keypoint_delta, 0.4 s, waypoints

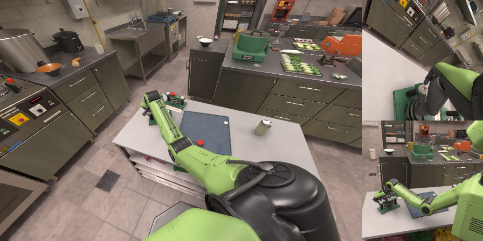R -197 558 558, 15 97 20, -79 0 61, 18, tips 17 24 107, 17 70 108, 6 44 74, -10 41 66. Head -28 49. Camera 633, 0 75 66, 100 0 0

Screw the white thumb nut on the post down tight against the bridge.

R495508476507482562512482541t501505500i501494500m500500500r500500500
